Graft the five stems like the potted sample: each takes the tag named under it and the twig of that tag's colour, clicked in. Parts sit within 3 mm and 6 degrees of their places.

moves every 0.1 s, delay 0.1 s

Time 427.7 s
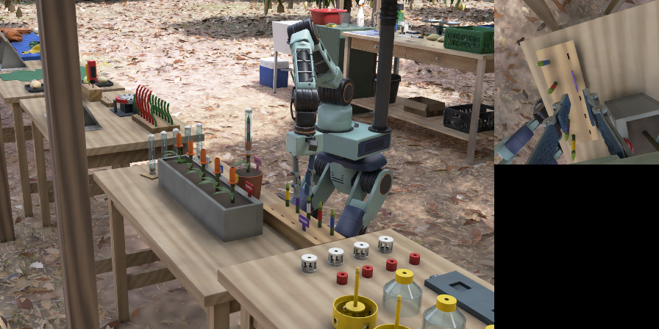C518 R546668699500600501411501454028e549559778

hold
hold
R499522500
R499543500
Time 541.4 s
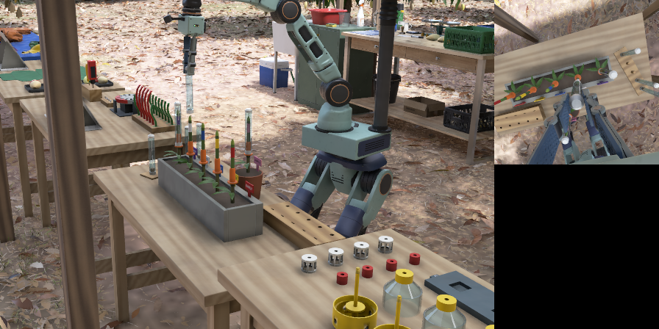C518 R451590798494600497453500588025e536542827

hold
hold
R500502500
R500506500
R500513501
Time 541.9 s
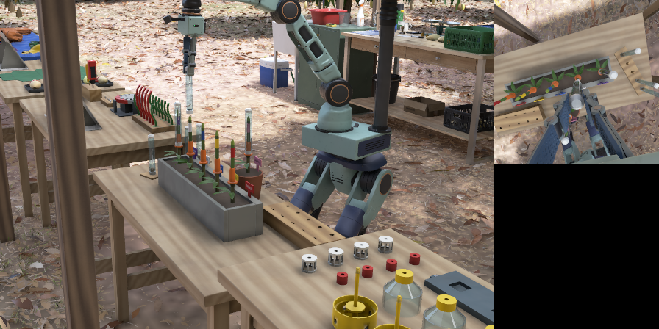C518 R451591798494600497453500588025e536542827

R500520501
R500531500
R500539500
R500545500
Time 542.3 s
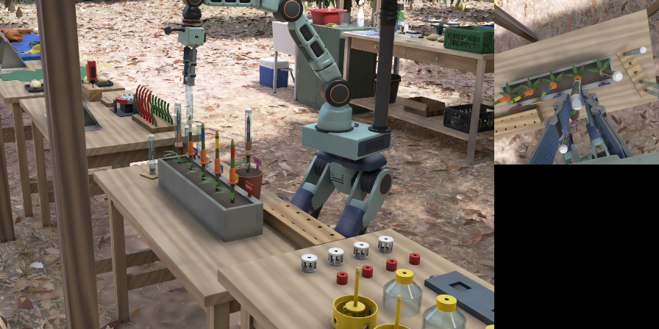C518 R451602798494600497453500588025e538541828

R500546500e499500505
R500544500
R500538500
R501527500
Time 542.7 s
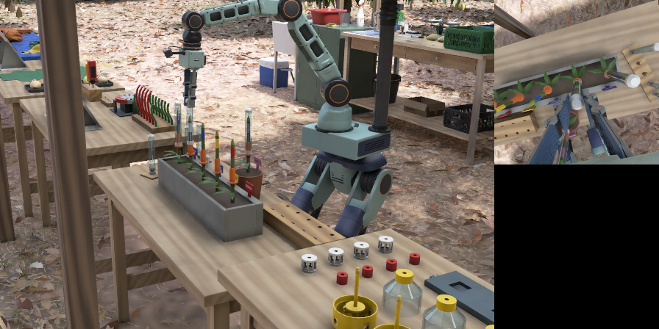C518 R451621799494600497453500589025e538541830

R501519500
R500509500
hold
hold
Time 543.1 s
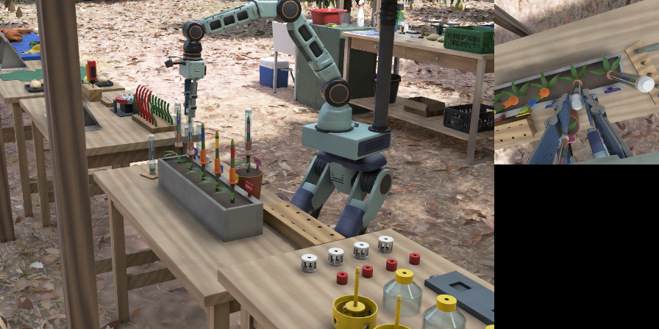C518 R451628799494600497453500589025e537541830

R500499500500500500519
hold
R500500500
hold
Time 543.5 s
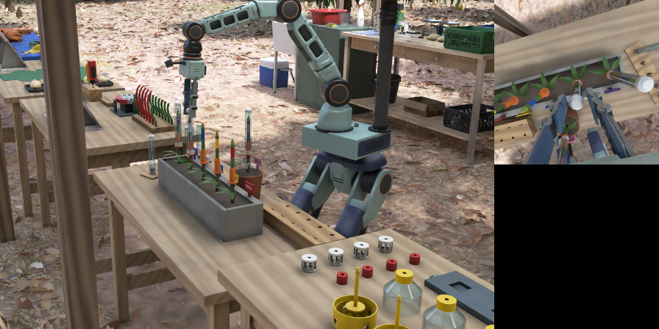C518 R451628799494600497453500589044e537541830

R500499500
R500493500
R500486500
R500480500
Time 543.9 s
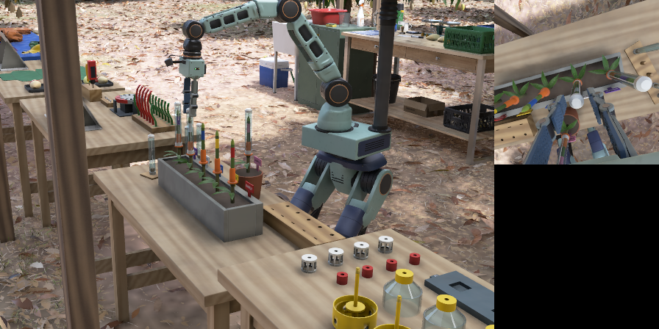C518 R451626799494600497454500589044e537541830

R499477501
R492471510500500501500
R484468521499500502500
R477477532
